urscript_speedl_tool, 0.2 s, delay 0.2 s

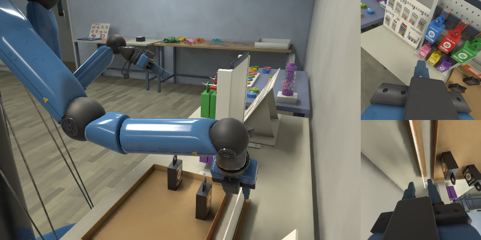R 142 418 558, 23 87 44, -92 5 38, 35. L -59 248 1089, 84 54 6, 12 -8 -99, 0. Base. Camera 1301, 0 38 93, 100 0 0

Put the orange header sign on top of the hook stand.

speedl(in_tool([0.069, 0.002, 0.088, -0.01, 0.01, 0.01]), a=5) # right
rq_move(161) # right
speedl(in_tool([0.000, 0.000, 0.000, 0.00, 0.00, 0.00]), a=5) # left
rq_move(254) # left
set_base([0.000, 0.000, 0.00])
